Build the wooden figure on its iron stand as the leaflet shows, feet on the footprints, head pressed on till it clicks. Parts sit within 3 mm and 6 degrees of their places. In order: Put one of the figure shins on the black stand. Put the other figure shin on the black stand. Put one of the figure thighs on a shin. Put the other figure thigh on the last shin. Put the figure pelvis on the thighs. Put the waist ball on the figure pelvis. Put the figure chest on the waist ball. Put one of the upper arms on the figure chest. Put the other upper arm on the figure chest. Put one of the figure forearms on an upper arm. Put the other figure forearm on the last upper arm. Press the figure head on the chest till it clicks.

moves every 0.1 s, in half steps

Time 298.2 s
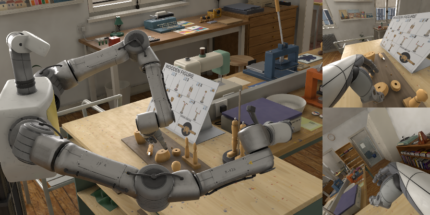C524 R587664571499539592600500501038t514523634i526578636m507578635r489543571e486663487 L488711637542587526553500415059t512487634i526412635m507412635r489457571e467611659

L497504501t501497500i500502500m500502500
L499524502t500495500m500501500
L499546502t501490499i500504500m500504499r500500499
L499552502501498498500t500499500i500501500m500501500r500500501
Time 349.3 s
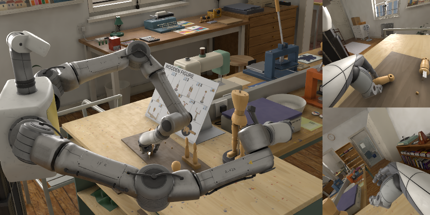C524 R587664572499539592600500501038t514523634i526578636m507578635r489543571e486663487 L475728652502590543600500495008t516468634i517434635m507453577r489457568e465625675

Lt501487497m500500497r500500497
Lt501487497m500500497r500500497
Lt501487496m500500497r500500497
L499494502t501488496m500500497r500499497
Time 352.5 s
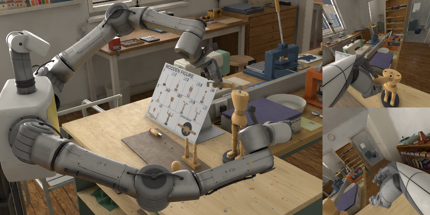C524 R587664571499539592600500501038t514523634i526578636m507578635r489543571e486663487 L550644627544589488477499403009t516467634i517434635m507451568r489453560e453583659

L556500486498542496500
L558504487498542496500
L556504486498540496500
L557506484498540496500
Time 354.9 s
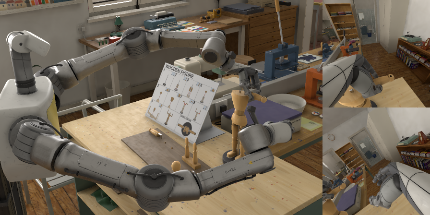C524 R587664571499539592600500501038t514523634i526578636m507578635r489543571e486663487 L580653618529587459419500441009t516467634i517434635m507451568r489453560e466609663

L495504504495500497500
hold
L494500501498500499500
hold
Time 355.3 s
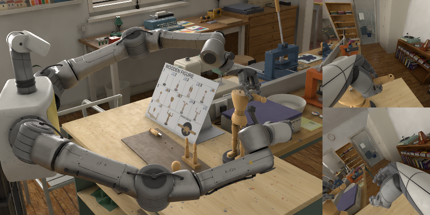C524 R587664571499539592600500501038t514523634i526578636m507578635r489543571e486663487 L580654618530585458419499441009t516467634i517434635m507451568r489453560e465609665

hold
hold
hold
hold
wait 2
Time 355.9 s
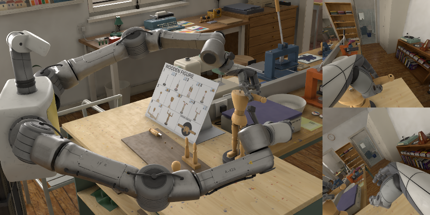C524 R587664571499539592600500501038t514523634i526578636m507578635r489543571e486663487 L580654618530585458419499441009t516467634i517434635m507451568r489453560e465609665

L494500501497500498500
L493504503492500495500
L493508503491500492500
L495510504493500493500
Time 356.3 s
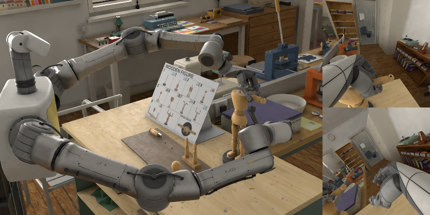C524 R587664571499539592600500501038t514523634i526578636m507578635r489543571e486663487 L580655618533582454419500441009t516467634i517434635m507451568r489453560e464610667

L496510502
L497508501500500500500
L498506499502500504500
L497504498506500506500
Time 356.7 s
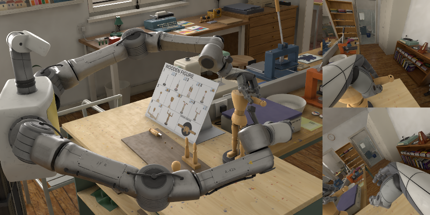C524 R587664571499539592600500501038t514523634i526578636m507578635r489543571e486663487 L580657618532583454419499441009t516467634i517434635m507451568r489453560e465611668

L496500500505500503500
hold
L496498502
hold
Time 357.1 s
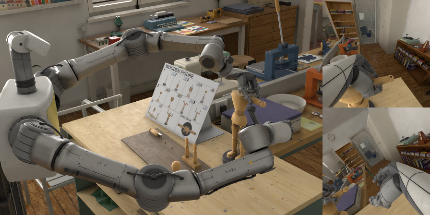C524 R587664571499539592600500501038t514523634i526578636m507578635r489543571e486663487 L580657618532584456419499441009t516467634i517434635m507451568r489453560e465611667

Lt501491498i501509498
L497498501502500501500t500497499i500503499
L497498501505500503500t500501500i500500499
L498498499508500505500i500499500
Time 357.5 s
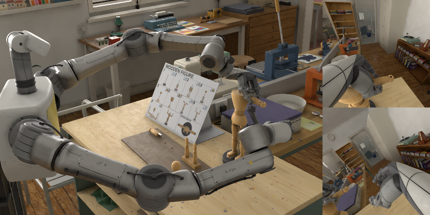C524 R587664571499539592600500501038t514523634i526578636m507578635r489543571e486663487 L580658618530585458419499441011t515469634i516432635m507451568r489453560e465611666

L497496498510500506500t500501500
L497494498510500506500i500499500
L497494501508500505500t500503500i500498500
Lt499505500i500494500m500501503r500501503
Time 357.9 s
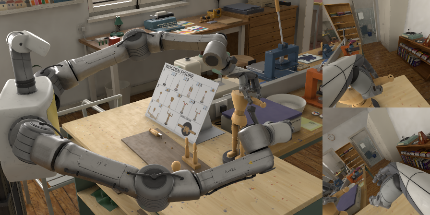C524 R587664571499539592600500501038t514523634i526578636m507578635r489543571e486663487 L580657618526589463419500441014t515470634i517430635m507451568r489453560e467610661

Lm500500505r500501506
Li500496500m500501508r500501506
Lm500501508r500501506
L493494503r500502505
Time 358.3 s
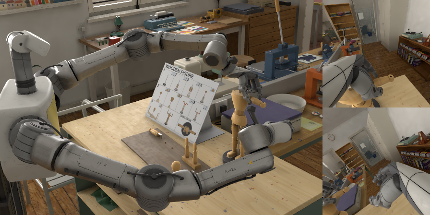C524 R587664571499539592600500501038t514523634i526578636m507578635r489543571e486663487 L580657618526589463419500441019t515474634i517425636m507453577r489455568e467610661

L486478515m500501503
L477460528t500502500i500498500m499500502r500501502
L473440535
L470434536m500499501
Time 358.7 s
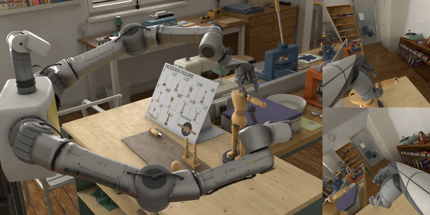C524 R587664572499539592600500501038t514523634i526578636m507578635r489543571e486663487 L576648623527589463419500441021t514476634i517423636m506453580r489457571e464606666

L461440539
L448456545498500499500
L432490554497502498500
L423522562e444490585
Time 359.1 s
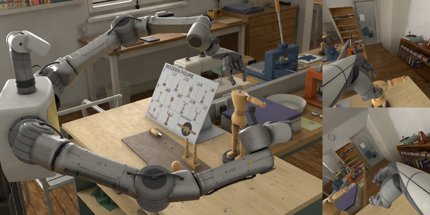C524 R587664571499539592600500501038t514523634i526578636m507578635r489543571e486663487 L565643633528588462419501442022t514476634i517423636m507453580r489457571e455599678

L418542566496502500500e442498584
L419546564496502500500
L417548563
L418548562497502501500
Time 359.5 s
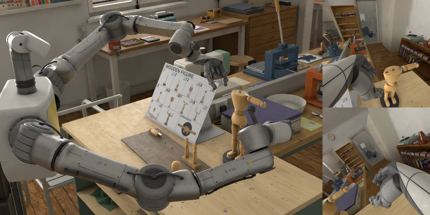C524 R587664572499539592600500501038t514523634i526578636m507578635r489543571e486663487 L548652646529587460418501442022t514476634i517423636m507453580r489457571e440598696

L420550563497502501500
L421552561496502500500
L421556561496502500500
L422556559
